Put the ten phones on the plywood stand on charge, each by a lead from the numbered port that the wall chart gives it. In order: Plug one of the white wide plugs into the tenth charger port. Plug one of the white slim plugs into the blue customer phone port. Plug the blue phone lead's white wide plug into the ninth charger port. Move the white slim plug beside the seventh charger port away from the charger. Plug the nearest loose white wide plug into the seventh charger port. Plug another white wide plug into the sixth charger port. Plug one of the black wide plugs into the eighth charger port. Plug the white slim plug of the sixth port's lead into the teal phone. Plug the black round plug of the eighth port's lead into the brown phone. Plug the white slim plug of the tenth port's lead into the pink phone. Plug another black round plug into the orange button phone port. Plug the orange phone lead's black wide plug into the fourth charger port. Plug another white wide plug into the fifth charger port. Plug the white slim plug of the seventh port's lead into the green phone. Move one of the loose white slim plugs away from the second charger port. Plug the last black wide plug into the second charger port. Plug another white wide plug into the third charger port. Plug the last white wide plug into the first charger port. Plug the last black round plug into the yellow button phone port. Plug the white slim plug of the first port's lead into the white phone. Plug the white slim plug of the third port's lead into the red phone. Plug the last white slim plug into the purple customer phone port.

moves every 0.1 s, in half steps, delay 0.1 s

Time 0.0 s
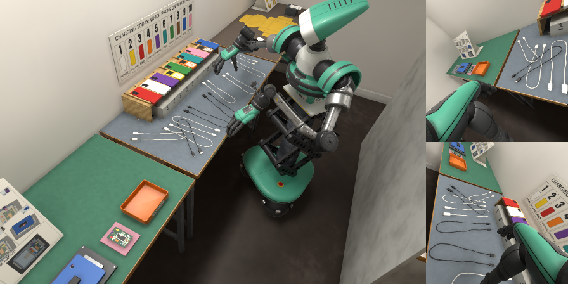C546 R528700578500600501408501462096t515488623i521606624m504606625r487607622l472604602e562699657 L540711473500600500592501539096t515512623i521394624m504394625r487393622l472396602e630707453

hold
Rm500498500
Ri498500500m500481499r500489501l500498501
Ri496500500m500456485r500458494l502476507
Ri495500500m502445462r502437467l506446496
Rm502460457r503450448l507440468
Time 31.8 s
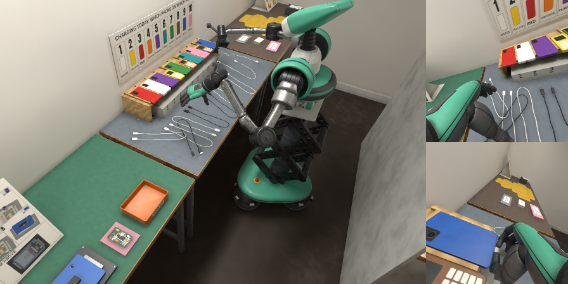C546 R520728696477596517552497585004t517533606i518560608m506546563r490543556l478542550e603680667 L488705510500598517600501496096t515512623i521394624m504394625r487393622l472396602e565711460

R510504498503492512500t501496500i500504499
R513504495503490514500t500498499i499503500m500499504r500498504l500498503
R511502495503492512500m500499506r500499503
R508502498502494508500m500500506r500498507l501498505
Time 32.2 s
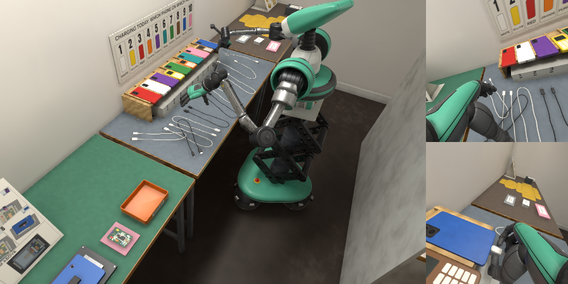C546 R522729696468593518547499588010t518529606i518564608m506545565r490542558l478541552e609681672 L488706510500598517600500496096t515512623i521394624m504394625r487393622l472396602e565711460

Rm500500506r500500504l501499503
Rm500499505r500500504l501498503
Rm500500502r500500502l501499503
R500500500m500500502r500500502
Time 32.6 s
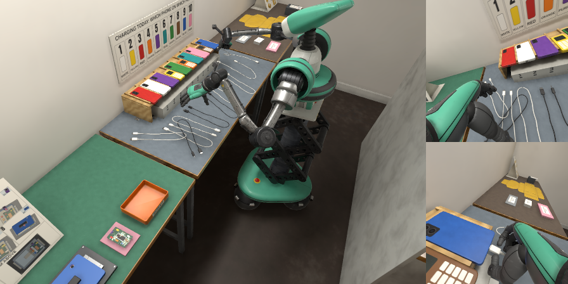C546 R522730695465592518545500589010t518529606i518564608m507544573r490541563l479538557e612681673 L488706510500598517600500496096t515512623i521394624m504394625r487393622l472396602e565711460

Rt500503500i501497500m500500502r500499503l500501503
Rt500505500i501495500
Ri501495500l500500501
Ri500495500
Rt499498500i500495500
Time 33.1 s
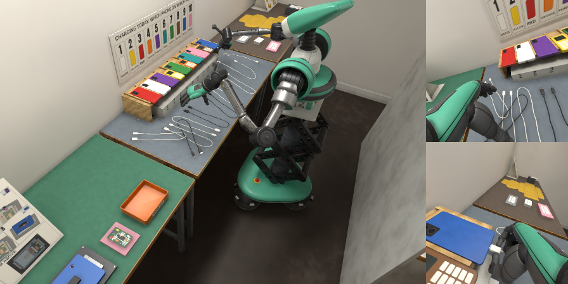C546 R522730695465592518545500589004t518533606i518560608m507544574r490540566l479539560e612681673 L488706510500598517600500496096t515512623i521394624m504394625r487393622l472396602e565711460

Rt500501499i500497498m500500499r500500499
Rt501509495i502491494m500500497r500500497l500501498
Rt502516491i503487490l501500497
R498498500t502516491i503486491m500500497r500500497l501501497
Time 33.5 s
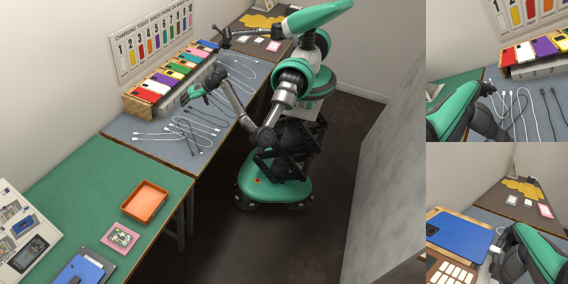C546 R522730696465592518545500589002t518533606i519557607m507544573r490540565l479539559e612681673 L488706510500598517600501496096t515512623i521394624m504394625r487393622l472396602e565711460

Rt502517491i503484491m500500497r500500497l501501497
R496498501t502516492m500500497r500500497
Rm500500497r500500497l500500498
Rm500500497r500501497l500500498
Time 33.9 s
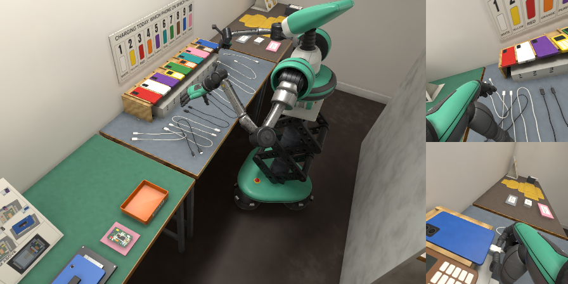C546 R522730696465592518545500589000t517535606i519557607m507544569r490540561l479540555e611681673 L488705510500598517600501496096t515512623i521394624m504394625r487393622l472396602e565711460

hold
Rt503516491m500500497r500501497l500501498
hold
R494500501500502502500m500500497r500501498l500501498
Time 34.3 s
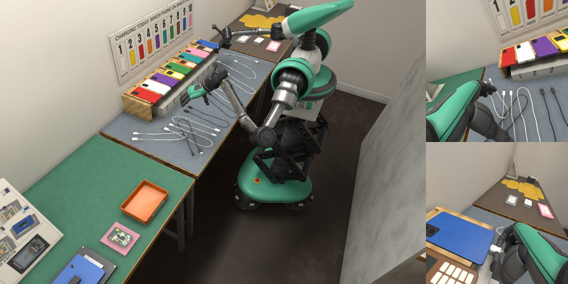C546 R522730696465592518545500589000t517535606i519557607m507544565r490541558l478541552e611681673 L488705510500598517600501496096t515512623i521394624m504394625r487393622l472396602e565711460

R492500502500506502500
R492498502500510502500
R492500502500510500500
R492500502
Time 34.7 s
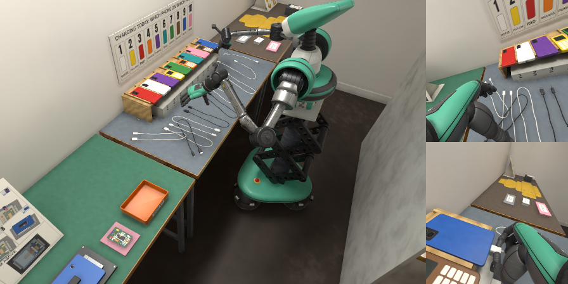C546 R522729696465592520550500587000t516535606i519557607m507544563r490542556l478542551e610682672 L488705510500598517600501496096t515512623i521394624m504394625r487393622l472396602e565711460

hold
hold
hold
R494500501t503510495i502490495r500501500
R496500501t500502499i500498499r500501500
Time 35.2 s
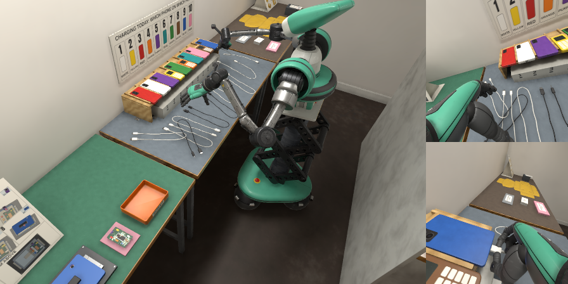C546 R521730696466592520551500586000t516535606i519557607m507544563r490542556l478542551e609682672 L488705510500598517600501496096t515512623i521394624m504394625r487393622l472396602e565711460

R500500500t500499500i499500500r500499500
R500500500t500498500i499501500r500499500
R502500500t500498500i500501500
R502498500t500497500i500502499
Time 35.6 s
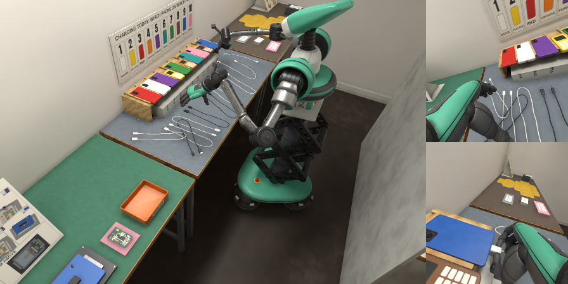C546 R521730696466592520551500586003t516533606i518559608m507544563r490542556l478542551e609682672 L488706510500598517600500496096t515512623i521394624m504394625r487393622l472396602e565711460

R503492497t500493501i499507499m500499503r500499502l500499501
R507486496500498500500t501495501i499507500m500500506r500499504l500499503
R512480497500492500500t501498500m500499507l501497504
R518478498500484500500m500500506r500499506l501499505
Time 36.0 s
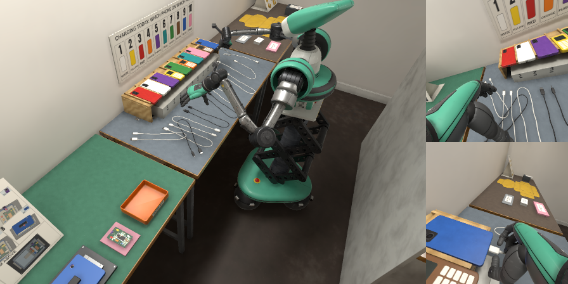C546 R522728695466592520550500586012t516527607i518565607m507543566r490541558l478541552e610681673 L488706510500598517600500496096t515512623i521394624m504394625r487393622l472396602e565711460

R525484500500472500500i500499500m500500505e555486530
R528490503500458500500i500499500r500500504l500500503e570486534
R530494505500448500500e585490535
R532496504500442500500m499500501r500500502l500500502e594492530
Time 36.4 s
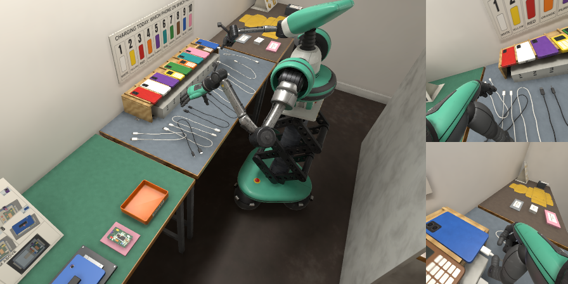C546 R527724695461592511527500596011t517528606i518565608m507543573r491540565l479539558e621679678 L488706510500598517600500496096t515512623i521394624m504394625r487393622l472396602e565711460

R532496504500440500500e597492523
R532496506500440502500m500500501e593490516
R532498506498440500500e587490509
R532498506498440500500e577490503
